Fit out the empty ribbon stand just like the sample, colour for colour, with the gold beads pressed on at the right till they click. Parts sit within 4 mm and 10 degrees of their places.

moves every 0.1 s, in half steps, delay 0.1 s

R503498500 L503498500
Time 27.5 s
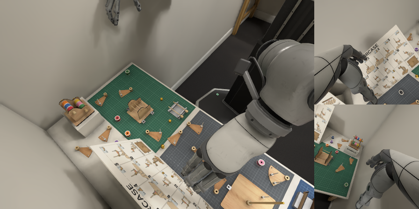C561 R468604413500600500420500440104t509490633i525612635m507613635r489613631e535600486 L526598270500600500580500561104t509510633i525388635m506387635r489387631e622593282

B502505496
B508516487
B515527478
B517532475
L505504488 B514526479
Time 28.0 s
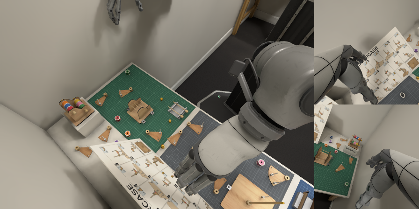C561 R470604413500600500418500443104t509490633i525612635m507613635r489613631e539600483 L522597268500600500582500557104t509510633i525388635m506387635r489387631e619593277

B507514489
hold
hold
hold
hold
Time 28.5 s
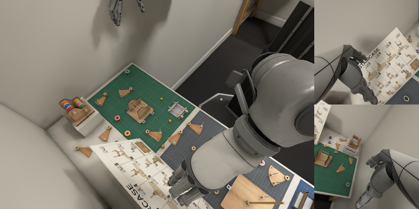C561 R471604412500600500416500445104t509490633i525612635m507613635r489613631e544600479 L519597265500600500584500555104t509510633i525388635m506387635r489387631e616593270

hold
hold
hold
hold
hold
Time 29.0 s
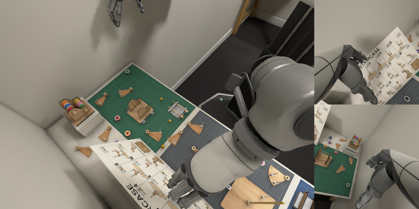C561 R471604410500600500416500445104t509490633i525612635m507613635r489613631e543600479 L519598264500600500584500555104t509510633i525388635m506387635r489387631e616593270

hold
Li499500500m500502500
Li497500500m499521498r500511501
Li494500500m498547484r499545493
Li493500500m500558458r499563468
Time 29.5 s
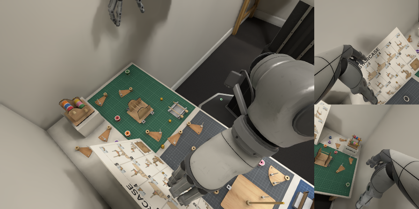C561 R471604411500600500416500445104t509490633i525612635m507613635r489613631e543600479 L519598264500600500584500555100t509510633i523387635m506401634r489394632e616593270

Lm501542454r500554443
Li497500500m502518467r501525449
Lr501506476
Lm500501493r501501493
Lm500500495r501500497
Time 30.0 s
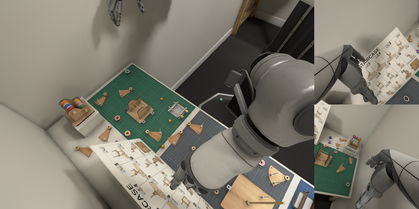C561 R471604411500600500416500445104t509490633i525612635m507613635r489613631e543600479 L519598264500600500584500555073t509510633i516388634m507453585r489457575e616593270

Ri499500500m500498500
Ri497500500m499479498r499489501
Ri494500500m498453484r499455493
Ri493500500m500442458r500437468
Rm501458454r501446443
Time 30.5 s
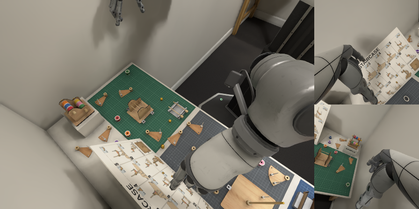C561 R471604411500600500416500445088t509490633i520612635m505577627r487582629e543600479 L519598264500600500584500555073t509510633i516388634m506453581r490457571e616593270

Rm502482467r502475450
hold
Rm500499493r500500492
Rm500500495r500500497
hold
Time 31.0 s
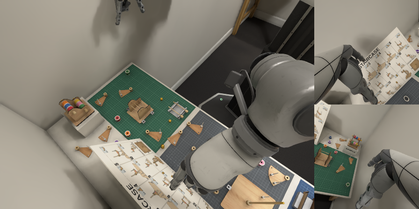C561 R471604411500600500416500445072t509490633i517610635m506547583r489543573e543600479 L519598264500600500584500555073t509510633i516388634m507453581r490457571e616593270

R503498500502498501500t500505501i499497501 L507500501500502500500t501495501i500507501
R502502497505496506500t501508501i499494501 L518506506497510500500t501492501i500510501
R501508493510492513500t502510500i500491500 L533512510496518499500t502490501i500512501
R500512490515488519500t502510500i500492500 L546520516493528499500t502490500i500510500
R499514489519484525500t502510500i500495499 L556524519493534499500t502491500i500510500
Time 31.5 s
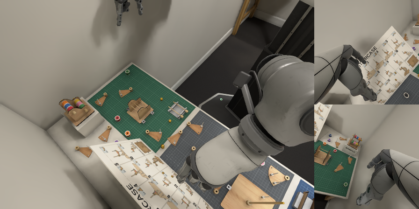C561 R470605410494600505419498442058t510500634i516601637m507547581r489543571e544600479 L523599266501600498588501547058t510501634i516400636m507453581r490457571e619594269

R499518489520482526500t502510500i500495499 L561528522493538499500t502491500i500511500
R497520490522480527500t502511500i500492499 L563528523493540499500t502491500i500511500
R497522490521480529500t502511500i500490500 L563528523493540499500t502490500i500511500
R496522489521482529500t502510500i500490500 L562528521491538498500t502491500i500506500
R496522489522482527500t502509500i500489500 L562528521491538498500t502491500i500505500
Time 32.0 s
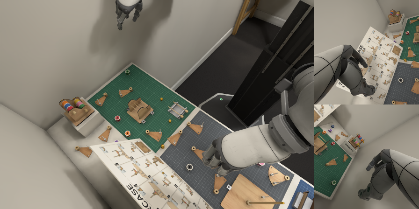C561 R468610408469593520430493428036t513516634i516589635m507547581r489543571e546600482 L538607271498599489599503515035t513486634i516417635m507453581r490457571e638598266

R496520489522482527500t500499500i500498500 L563528523491540498500t500501500
R496522492521480529500t500509499i501489499m500500498r500501498 L563530523493540499500t500492499i501513498m500500498r500499498
R497522490521480529500t500497500i500498500m500500499r500501500 L563530523493540499500t500502500i500502500m500500499r500499500
R496522492521482529500t500501500i500496500r500500501 L564530522493540499500t500498500m500500501
R496522492522482527500t500502500i500497500m500500501r500500501 L561526522491538498500t500498500i500499500m500500501
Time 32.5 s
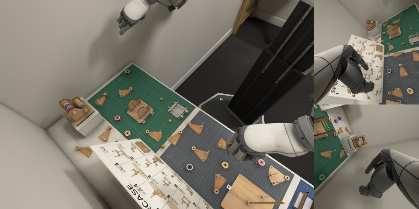C561 R465615406444578530445493417025t514522634i517579635m507547579r489544571e549600483 L553614277494598482598502480025t514480634i517424635m507453579r490456571e658597263

R493524492522482527500t501515497i501485497m500500498r500500498 L555524520493534499500t501486498i501512498m500500498r500500498
R493522492520482526500t500501500i499500500m500500501r501500500 L545520517496528499500t500498500i499499500m500499500r500501500
R496520495517484523500r500500501 L531516512497520498500m500500501
R498516496515486519500 L519508508498512499500t499505501i499492501
R498512499510490513500 L512504504
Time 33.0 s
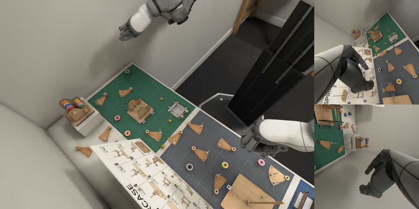C561 R463620404425557533459498409021t514524634i516577635m507547580r489544571e553602484 L564619281490597478590500456022t514476634i516423635m507453580r490457571e673592260

R498508499505492509500i500501500 L506500502500502500500
hold
hold
R502498501500500500500
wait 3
R503496502
L504498501
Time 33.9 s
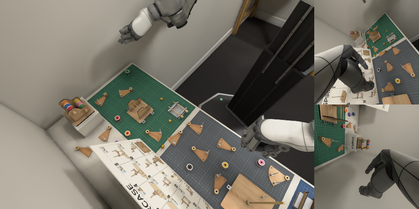C561 R462622403420552531463500407024t514522634i516578635m507547580r489544572e554602485 L565620281490597478589500455024t514477634i516421635m507453581r490457571e674591260

R503496502
hold
L502498501
hold
R503502500 L502502501
R503512500e498516496 L502512501e497514500
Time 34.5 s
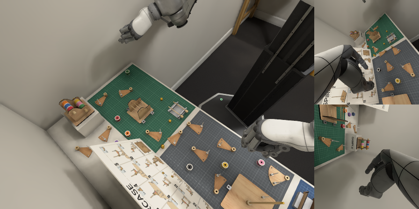C561 R462621404420552531463500407024t514522634i516578635m507547580r489544572e555602485 L565620281490597479589500455024t514477634i516421635m507453581r490457571e674591260

R502524501e498528496 L502524501e498528499
R502536501e497540498 L502536501e497538498
R502544501e498544496 L502544501e498542499
R502554501e501550496 L502554501e500550503
R502552501e501550496 L503552500e500550503
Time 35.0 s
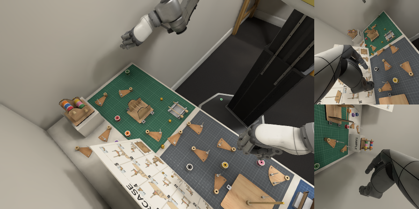C561 R462630404420552531463500407024t514522634i516578635m507547580r489544572e555609485 L565629281490597479589500455024t514477634i516421635m507453581r490457571e674598260

R503548500e501548496 L503548500e500548503
R503540500e497544498 L503542500e497544500
R502540501e497544498 L502542501e497544500
R502542501e498544499 L502542501e498544499
R502542501e498544499 L502540501e498542499
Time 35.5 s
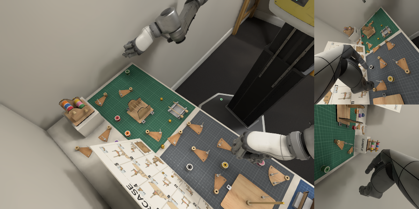C561 R462642404420552531463500407024t514522634i516578635m507547580r489544572e555621485 L565641281490597479589500455024t514477634i516421635m507453581r490457571e675610261

R502542501e498544499 L502542501e498542499
R502542501e498544499 L502542501e497544500
R502544501e498546499 L502544501e497546500
R502542501e497546498 L502542501e498544499
R502540501e497544498 L502542501e498544499
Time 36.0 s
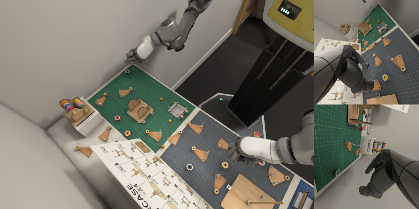C561 R462654404420552531463500407024t514522634i516578635m507547580r489544572e555632485 L565652281490597479589500455024t514477634i516421635m507453581r490457571e675622261

R503540500e497544498 L502540501e498544499
R503544500e498546499 L503544500e497546500
R502544501e497546498 L503544500e498546499
R502542501e497544498 L502542501e498544499
R502536501e496542499 L502536501e497542498
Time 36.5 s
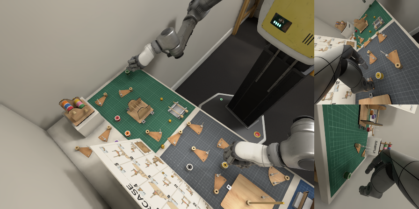C561 R462665404420552531463500407024t514522634i516578635m507547580r489544572e555644485 L565664281490597479589500455024t514477634i516421635m507453581r490457571e675633261

R502528501e492538501 L502528501e494538495
R502516501e493524499 L502516501e495524496
Re496508499
hold
hold
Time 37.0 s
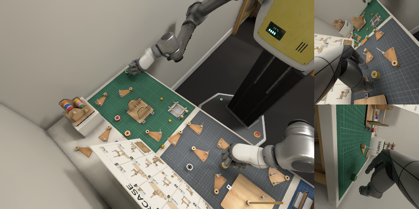C561 R462670404420552531463500407024t514522634i516578635m507547580r489544572e554651485 L565669281489597478589500455024t514477634i516421635m507453581r490457571e674641260

hold
hold
R490514497t500503500i500497500 L490516503499500502500t501496500i500502500
R479530494t500502500i500498500 L484532505t500497500i500501500
R476536494t500504499i500496499m500500498r500500498 L485538503t500495499i500504499m500500497r500499498
R483530499t500502500i500498500m500501500r501500500 L492532501t500499500i500502500m500499500r500499500
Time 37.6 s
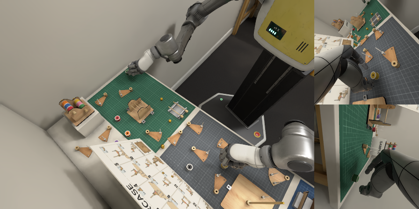C561 R460674403420552531463500407021t514524634i516577635m507547580r489544572e554652484 L563672281489597478589500455021t514475634i516422635m507453580r490457571e673643261

R489522504i500498500m500501500 L498526499t500498500m500499500
R492516507t500502500i500497500m500500498r500500498 L501520498t500497500i500502500m500500499r500500499
R494510505t500501500i500499500m500500501r499500500 L501514498t500501500i500501500m500500501r500500501
R496508502t500502500i500498500m500499500 L501510498t500497500i500503500m500501500r499500500
Rt500503500i500497500m500500499r500500499 Lt500502500i499500500m500500501r500500501
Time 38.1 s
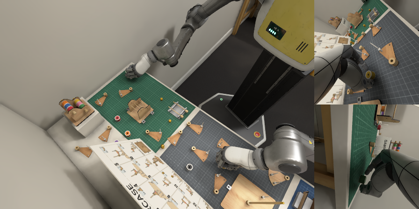C561 R457679403420552531463500407017t515527634i517574635m507547578r489544570e555654482 L562678281489597478589500455016t515471634i517425635m507453579r490456570e673645264

Rt500499500i500499500m500500501r500500501
Rt500499500i500501500 Lm500500501
Rt500501500i499498500 Lt500496500i500503500
Rt501504500i500496500 Li500504500
Li500504500
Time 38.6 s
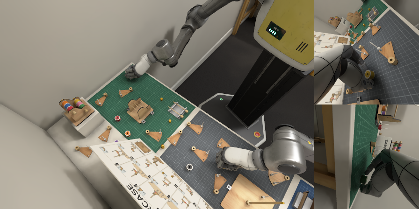C561 R456680403420552531463500407016t515527634i517573635m507547580r489544572e555654481 L562679281489597478589500455017t515472634i516425635m507453580r490456571e673645264

Rt500503500i500495500 Lt500496500i500504500
Rt500503500i500496500 Li500504500
Ri500495500 Lt500497500i500505500
Rt500501500i500497499m500500499r500500499 Lt500499500i500502500
Rt500503499i501496498m500500497r500500497 Lt500497499i501504499m500500498r500500498
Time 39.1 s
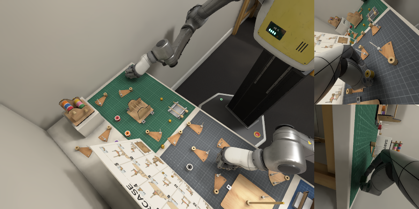C561 R456680403420552531463500407010t515531634i516568636m507547580r489544572e555654481 L562679281489597478589500455009t516467634i516430636m507453580r490456571e673645264

R502494501t501505499i501495499m500500496 L502496501t500496499m500500497r500500497
R502486501r500500497 L502488501t501494499i501505499m500500496
R502476501m500500497r500500497 L502476501m500500497r499500497
R502464501m500500497r500501497 L502464501m500500497
R502466501 L502466501r500499498
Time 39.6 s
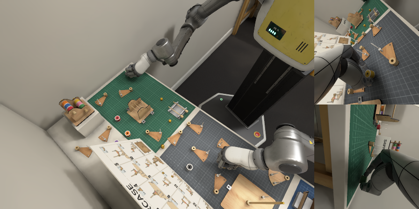C561 R456678403420552531463500407009t515532634i517567636m507547576r489544568e554653482 L562677281489597478589500455008t516467634i517431636m507453576r489456568e673644263

R500480500 L500480500
L502494501
hold
hold
L497478508
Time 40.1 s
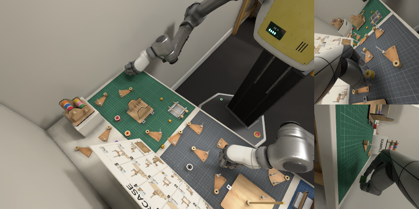C561 R456674403420552531463500407009t515532634i517567636m507547574r489545566e552651483 L562673281489597478589500455008t516467634i517431636m507453575r489455566e672643261

L491456515500502500500
L483428525
L478410531500504500500
L472400536
L470400542500504500500
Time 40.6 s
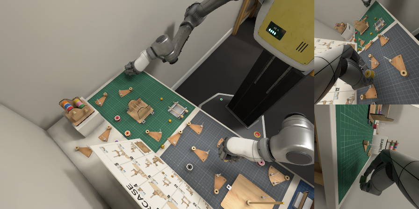C561 R456674403420552531463500407009t515532634i517567636m507547574r489545566e552651483 L559660285488597478589500454008t516466634i517431636m507453575r489455566e664640257

L459412557502504501500e393482488
L449430569500506500500e382490502
L439456582500508500500e377498518
L434478588500508500500e383502530
L433492592502508501500e388508543
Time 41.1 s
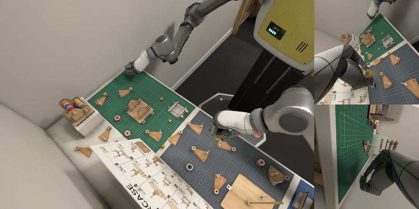C561 R456674403420552531463500407009t515532634i517567636m507547574r489545566e552651483 L547641300487597478586500450008t516466634i517431636m507453575r489455566e637635255

L433496592502508501500
L433498592502508501500
L434498591502508501500
L434498591500508503500
L434498591500508503500
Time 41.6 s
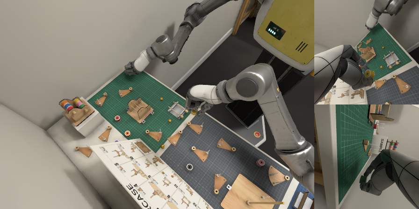C561 R456674404420552531463500407009t515532634i517567636m507547574r489545566e552651483 L529640324486597480583500444008t516466634i517431636m507453575r489455566e610636268

L434500591500508503500
L434502591500508503500
L434512588500508503500
L435526587502508501500e440470545
L440544580502506501500e448456525
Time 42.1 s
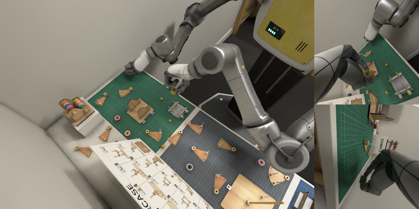C561 R456674404420552531463500407009t515532634i517567636m507547574r489545566e552651483 L512641348485597480579499438008t516466634i517431636m507453575r489455566e589632284

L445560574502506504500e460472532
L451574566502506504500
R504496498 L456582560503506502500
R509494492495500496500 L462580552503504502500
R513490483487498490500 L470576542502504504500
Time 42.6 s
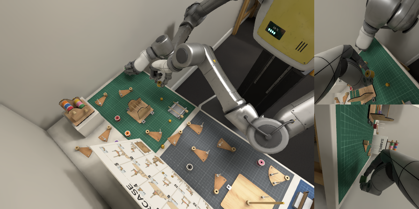C561 R456674403420552531463500407009t515532634i517567636m507547574r489545566e552651483 L497657367484597481575499434008t516466634i517431636m507453575r489455566e579628295

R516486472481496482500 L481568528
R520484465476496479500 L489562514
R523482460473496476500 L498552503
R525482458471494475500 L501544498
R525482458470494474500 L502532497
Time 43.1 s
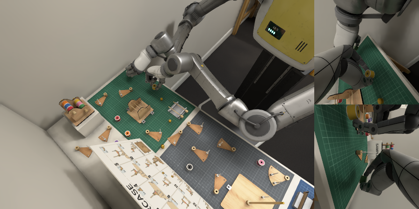C561 R460672396429567519465489407009t515532634i517567636m507547574r489545566e550650482 L492674374483597481574500433008t516466634i517431636m507453575r489455566e580634304

R523484460470494474500 L504522498i500503499m500499499
R523484460468494475500 L504516498t499503500i499499500m500500501r500501501
R522484459470496474500 L502516497t498510501i499492500m500500502r500501504
R522486459470496474500 Lt497514501i499488500m500501504r500501505
R522486459470494474500 Lt498513501m500501504
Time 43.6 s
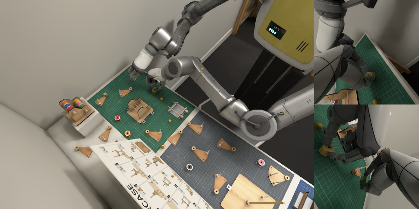C561 R467669385445584496465472411009t515532634i517567636m507547574r489545566e547649482 L492677374482597481574501433007t516466633i517432635m507453575r490456567e581636305

R523486460470494474500 Lm500500502r500500502
R523482460468494475500 Lt500502500m499499502
R525484458468494475500
R523486460470494474500
R523488460470496474500 Lm500500501
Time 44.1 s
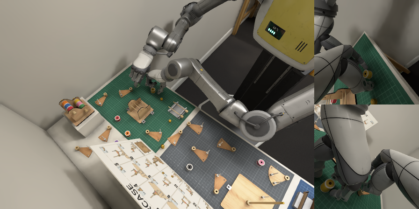C561 R473666373466589470461457419009t515532634i517567636m507547574r489545566e546650480 L492679374482597482574501433024t514477634i516422635m507453579r490456571e582637305

R522488459470496474500 L501496498
R526490457470494474500 L502484501
R531488453468496475500 L501472508
R534492450470498477500 L503462515
R537498445471500475500i500497499 L505454519r499499502
